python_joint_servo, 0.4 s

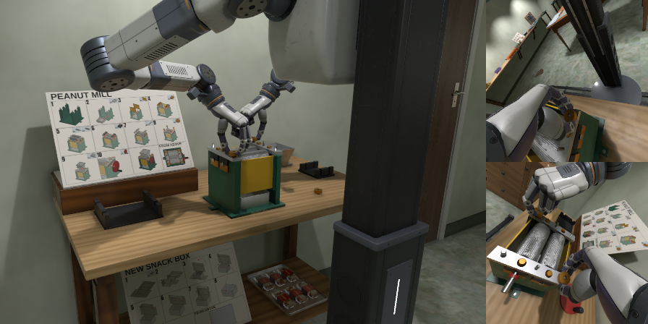R joints 67 43 -95 99 88 -40 -31, 481 -83 978, 0 0 -100, 17 99 0, 20, tips 14 28 124, 24 63 126, 6 63 125, -10 43 56, -22 42 51. L joints 57 38 -84 105 97 -71 -78, 356 70 979, 0 -1 -100, 73 68 0, 20, tips 14 -30 124, 24 -65 126, 6 -64 125, -10 -42 56, -22 -41 51. Torso joints 876. Base. Camera -586 644 1261, 81 -52 -28, -54 -84 1
right.servo_j([1.172, 0.751, -1.657, 1.735, 1.543, -0.690, -0.540])
right.gripper.move(0.020)
right.move_thumb(0.014, 0.028, 0.124)
right.move_index(0.024, 0.063, 0.126)
right.move_middle(0.006, 0.063, 0.125)
right.move_ring(-0.010, 0.043, 0.056)
right.move_little(-0.022, 0.042, 0.051)
left.servo_j([0.989, 0.658, -1.467, 1.831, 1.698, -1.246, -1.359])
left.gripper.move(0.020)
left.move_thumb(0.014, -0.030, 0.124)
left.move_index(0.024, -0.065, 0.126)
left.move_middle(0.006, -0.064, 0.125)
left.move_ring(-0.010, -0.042, 0.056)
left.move_little(-0.022, -0.041, 0.051)
torso.move(0.876)
base.move(0.000, 0.000, 0.000)

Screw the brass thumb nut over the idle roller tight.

right.servo_j([0.841, 0.772, -1.335, 1.957, 0.690, -0.905, 0.505])
right.gripper.move(0.005)
right.move_thumb(0.017, 0.045, 0.119)
right.move_index(0.022, 0.052, 0.122)
right.move_middle(0.005, 0.053, 0.121)
right.move_little(-0.021, 0.042, 0.051)
left.servo_j([1.087, 0.470, -1.563, 1.691, 1.742, -1.566, -1.826])
left.gripper.move(0.005)
left.move_thumb(0.016, -0.045, 0.119)
left.move_index(0.022, -0.053, 0.122)
left.move_middle(0.006, -0.057, 0.122)
left.move_ring(-0.010, -0.042, 0.057)
left.move_little(-0.021, -0.041, 0.051)
